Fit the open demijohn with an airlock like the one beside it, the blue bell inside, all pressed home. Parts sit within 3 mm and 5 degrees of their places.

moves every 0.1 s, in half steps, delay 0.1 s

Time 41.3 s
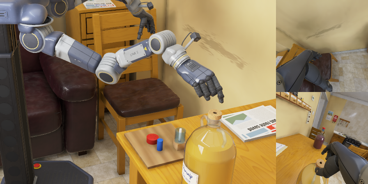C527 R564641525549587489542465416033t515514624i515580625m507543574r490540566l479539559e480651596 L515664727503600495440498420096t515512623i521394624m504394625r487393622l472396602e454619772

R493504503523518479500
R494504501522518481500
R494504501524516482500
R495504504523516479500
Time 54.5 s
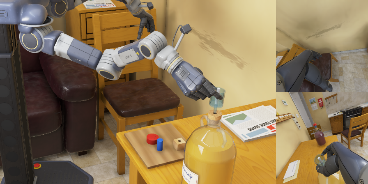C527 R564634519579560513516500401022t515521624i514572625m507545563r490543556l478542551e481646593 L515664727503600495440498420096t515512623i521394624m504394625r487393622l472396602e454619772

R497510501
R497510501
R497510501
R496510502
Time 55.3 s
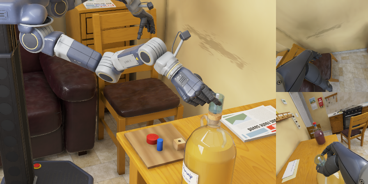C527 R564639519579560513516500401022t514521624i514572625m507545563r490543556l478542551e480649594 L515664727503600495440498420096t515512623i521394624m504394625r487393622l472396602e454619772

R496510502
R496508502
hold
R497502501
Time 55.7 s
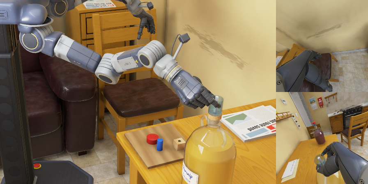C527 R564640519579560513516500401022t515521624i514572625m507545563r490543556l478542551e479650594 L515664727503600495440498420096t515512623i521394624m504394625r487393622l472396602e454619772

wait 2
Rt500511498i502489498
R497500501t499500500i500499500
Rt500499500i500501500
Rt500498500i500503500
Rt500497500i500503500
Rt500493500i500506500m500499503r500499502l500499501
Rt500495500m500499506r500497503l501497503
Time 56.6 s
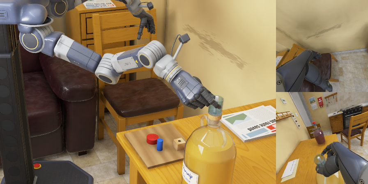C527 R564641519579560513516500401026t515519624i515575625m507545563r490543556l478542551e479650594 L515664727503600495440498420096t515512623i521394624m504394625r487393622l472396602e454619772

Ri500503500r500498506l500499504
Rm500500506r500499504l500499503
Rm500500505l500501504
Rm500499505r500500502l501499504
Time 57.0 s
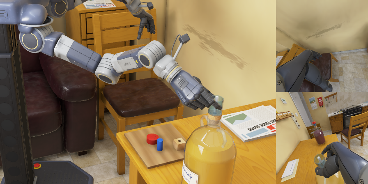C527 R564641519579560513516500401033t515514624i515580625m507544569r490541561l478540555e479650594 L515664727503600495440498420096t515512623i521394624m504394625r487393622l472396602e454619772

R497496501l501499504
R497488501r500500502
R497478501r500500502e506482502
R497470501r500500502
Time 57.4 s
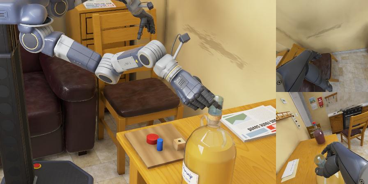C527 R564640519579560513517500401033t515514624i515580625m507543574r490540563l479539559e480650594 L515664727503600495440498420096t515512623i521394624m504394625r487393622l472396602e454619772

R498466503r500500502
R496468507
R495478518
R495486530
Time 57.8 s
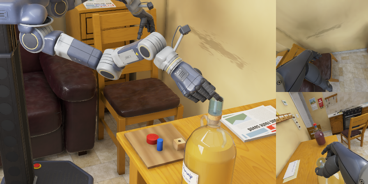C527 R564633520579560513516500401033t515514624i515580625m507543574r490540566l479539559e481646594 L515664727503600495440498420096t515512623i521394624m504394625r487393622l472396602e454619772

R492494538
R493500533
R494508520
R496514509
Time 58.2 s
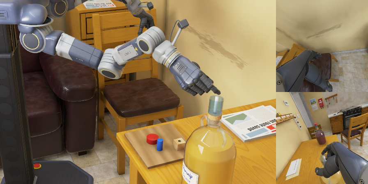C527 R563632527579560513516500401033t515514624i515580625m507543574r490540566l479539559e481648599 L515664727503600495440498420096t515512623i521394624m504394625r487393622l472396602e454619772

R496516502
R497516501
R497520501
R498526499
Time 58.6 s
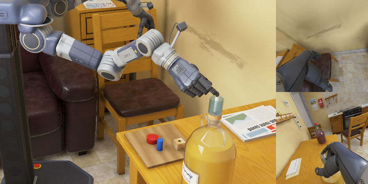C527 R562634528580559513516499401032t515514624i516579625m507543574r490540566l479539559e481650600 L515663727503600495440498420096t515512623i521394624m504394625r487393622l472396602e454619772

R501532498
R503536499
R503540499
R504540498i496500500
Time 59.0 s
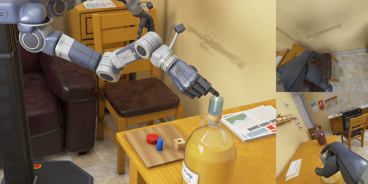C527 R562635528581558511516497401033t515514624i519580625m507543574r490540566l479539559e480653601 L514663727503600495440498420096t515512623i521394624m504394625r487393622l472396602e454619772

Ri494500500
R505538496509500508500
Ri493499500
Ri492499500
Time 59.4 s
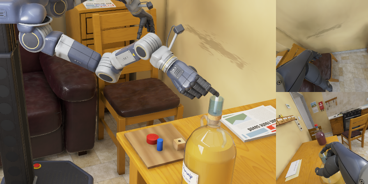C527 R562636528581557510516496401033t515513624i520581626m507543574r490540566l479539559e480653601 L514664727503600495440498420096t515512623i521394624m504394625r487393622l472396602e454619772

R504540498i492498500
R504546498i491498500
R505550496
R505552496i491497499
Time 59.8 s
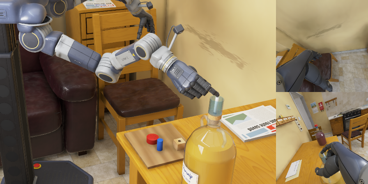C527 R562636528582557510515495401033t515513624i519581626m507543574r490540566l479539559e479654602 L514664727503600495440498420096t515512623i521394624m504394625r487393622l472396602e454619772

R505554496
Ri490497499
hold
Ri489496499
Ri489496498
R506548494t500505500i494496499
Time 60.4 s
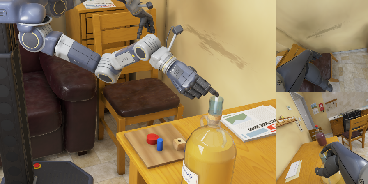C527 R562636528582556509515494401033t515513624i518581626m507543574r490540566l479539559e479655602 L514664727503600495440498420096t515512623i521394624m504394625r487393622l472396602e454619772

R504536493i496496499
R503520495t500505500i497496500
R504500498t500503500i497496500
R502484501i497496500
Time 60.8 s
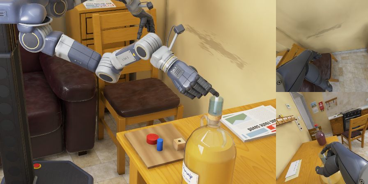C527 R562635528581558510516496401028t515518624i518579625m507543574r490540566l479539559e480653601 L515664727503600495440498420096t515512623i521394624m504394625r487393622l472396602e454619772

R498476503i498496500
R491474511t501505499i500495499
R479480525t501513498i501489498m500500497r500500498l500501498
R471494541t500499500i499500500m500501500r500500501l500501500
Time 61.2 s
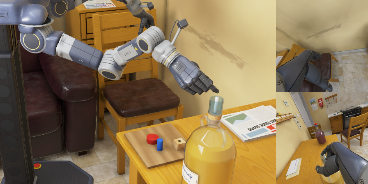C527 R562632529579560513516500401023t515520624i515574625m507543574r490540566l479539559e481649600 L515664726503600495440498420096t515512623i521394624m504394625r487393622l472396602e454619772

R465510554i499503501r500500501l500500501
R458526561
R453542565
R451554566501498503500e467562559
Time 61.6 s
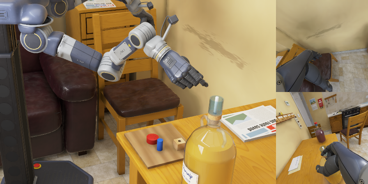C527 R555634540579560513516500401023t515521624i515574625m507544574r490540566l479539560e479656609 L515663727503600495440498420096t515512623i521394624m504394625r487393622l472396602e454619772

R450560563
R452568557
R453574551
R455578545499500502500
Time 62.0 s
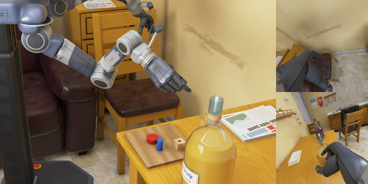C527 R544647554579561513516500401024t515520624i515574626m507544574r490540566l479539560e470671621 L515663727503600495440498420096t515512623i521394624m504394625r487393622l472396602e454619772

R457580541
R458582539
R460584536501498503500
R462586533
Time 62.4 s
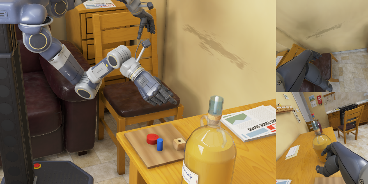C527 R535665564578561513516500401024t515520624i515574626m507544574r490540566l479539560e451687627 L515663727503600495440498420096t515512623i521394624m504394625r487393622l472396602e454619772

R462588530
R464588527
R467584522
R471576519
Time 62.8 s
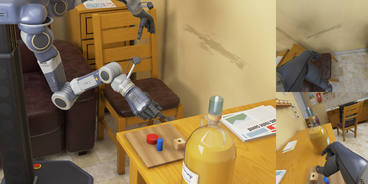C527 R527684571578562513517500401024t515520624i515574626m507544574r490540566l479539560e427698624 L515663727503600495440498420096t515512623i521394624m504394625r487393622l472396602e454619772

R476568515501500503500
R482556512
R490546512
R495534508
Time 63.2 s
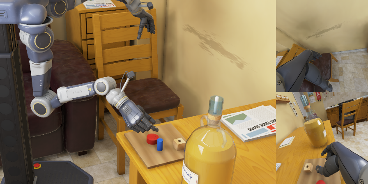C527 R522700575577562513517500401024t515520624i515574626m507544574r490540566l479539560e409702615 L515663727503600495440498420096t515512623i521394624m504394625r487393622l472396602e454619772

R500522504
R502512501
hold
hold
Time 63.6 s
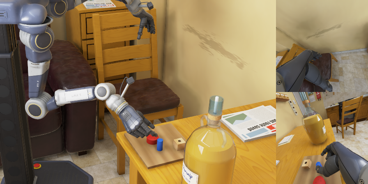C527 R522705576577563513517500401024t515520624i515574626m507544574r490540566l479539560e406702612 L515664727503600495440498420096t515512623i521394624m504394625r487393622l472396602e454619772

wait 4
R497500498
hold
hold
hold
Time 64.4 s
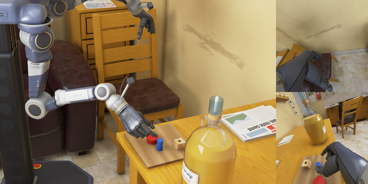C527 R522705576577563513517500401024t515520624i515574626m507544574r490540566l479539560e405702612 L515664727503600495440498420096t515512623i521394624m504394625r487393622l472396602e454619772

R504510500t500504500i500496500
R512520500t500510498i501490498m500499498r500500498l500500498
R516530501t500505499i501495499m500499500r500500499l500500499
R518534502t500499500i500501500r499500500
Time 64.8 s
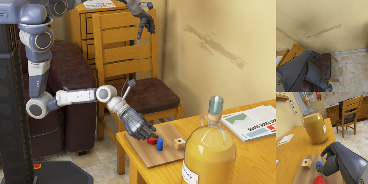C527 R524708576577563513517500401014t515526623i515567625m507543573r490540565l478539559e406702612 L515664727503600495440498420096t515512623i521394624m504394625r487393622l472396602e454619772

R515530503t500496501r500500501l501500501
R509524504
R508518503
R506512502
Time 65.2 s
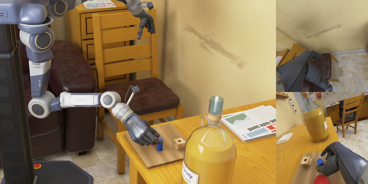C527 R527715576577563513517500401018t515523624i515570625m507543574r490540566l479539560e408702614 L515664727503600495440498420096t515512623i521394624m504394625r487393622l472396602e454619772

hold
R498500499
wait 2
Rt500505500i500496500
R498500499
Ri500496500
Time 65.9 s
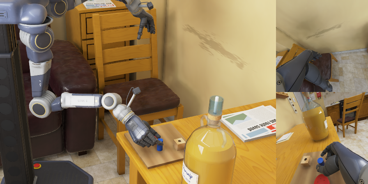C527 R528716576577563513517500401018t515524624i515570625m507543574r490540566l479539560e409702615 L515664727503600495440498420096t515512623i521394624m504394625r487393622l472396602e454619772

Rt500504500i500496500
Ri500496500
Rt500503500i500496500
Rt500501500i500499500
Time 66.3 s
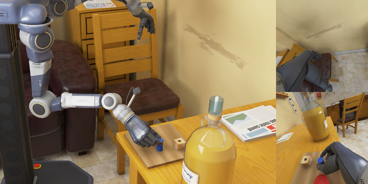C527 R528716576577563513517500401010t515529624i515565625m507543574r490540566l479539560e409702615 L515664727503600495440498420096t515512623i521394624m504394625r487393622l472396602e454619772

Rt500505499i500495499m500500499r500500499l500500499
Rt500508498i501492498m500500497r500500497l500500497
hold
R498492499t501509498i502491498m500500497r500500497l501500497
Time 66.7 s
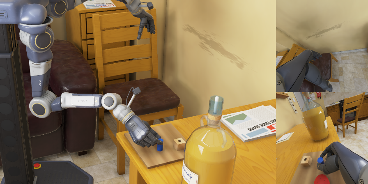C527 R528716576577563513517500401009t515530624i515564625m507543573r490540565l479539558e409702615 L515664727503600495440498420096t515512623i521394624m504394625r487393622l472396602e454619772

R498480499i501491498m500500497r500500497l501501497
R498462499m500500497
R501446498m500500497r500500497l500500498
R503428495m500500497r500500497l500500498
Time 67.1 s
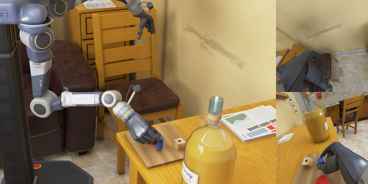C527 R528712576577563513517500401008t515530624i515563626m507543569r490540561l479540555e410702615 L515664727503600495440498420096t515512623i521394624m504394625r487393622l472396602e454619772

R504412491
R509402487m500500497r499501498l500501498e573484545
R512400482e589476546
R514400478e599468538
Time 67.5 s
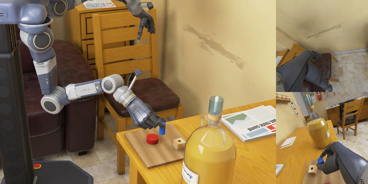C527 R529693574577563513517500401008t515530624i515563626m507543566r490540558l479540552e422700623 L515663727503600495440498420096t515512623i521394624m504394625r487393622l472396602e454619772

R518398476m500501498r500501499l500501499e603458528
R521400471e603450517
R522402466e602442504
R524406463m500501500r500501499e599436495
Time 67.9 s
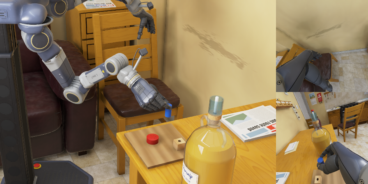C527 R534671569577563513517500401009t515530624i515563626m507544563r490541557l478541551e445690629 L515664727503600495440498420096t515512623i521394624m504394625r487393622l472396602e454619772

R526408460
R528410456
R531412451
R535416446499502497500
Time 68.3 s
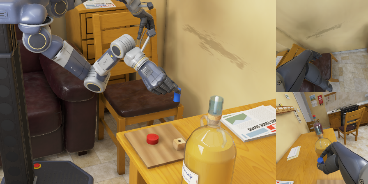C527 R540651560577563514517500401009t515530624i515563626m507545563r490542556l478542551e466675625 L515664727503600495440498420096t515512623i521394624m504394625r487393622l472396602e454619772

R535422442
R537428436
R540434431
R542442427
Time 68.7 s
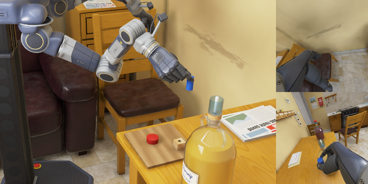C527 R549633547577563513516500401009t515530624i515563626m507545563r490542556l478542551e478658615 L515664727503600495440498420096t515512623i521394624m504394625r487393622l472396602e454619772

R542454424
R538466427
R533478433
R529490445
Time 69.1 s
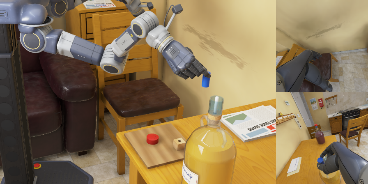C527 R558622530577563513517500401009t515530624i515563626m507545563r490542556l478542551e483643600 L515664727503600495440498420096t515512623i521394624m504394625r487393622l472396602e454619772

R523498457
R514506471
R508510484
R503506492
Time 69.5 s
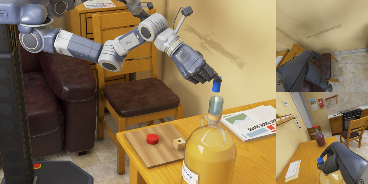C527 R563622520577562513517500401009t515530624i515563626m507545563r490542556l478542551e482636592 L515664726503600495440498420096t515512623i521394624m504394625r487393622l472396602e454619772

hold
R497500501
hold
hold
hold
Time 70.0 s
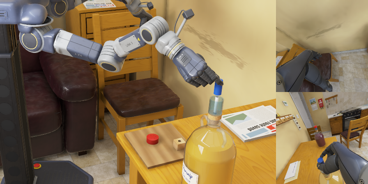C527 R564623519577562513516500401009t515530624i515563626m507545563r490542556l478542551e482637591 L515664727503600495440498420096t515512623i521394624m504394625r487393622l472396602e454619772

hold
R498498503
hold
R496498502
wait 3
R497502501499500502500
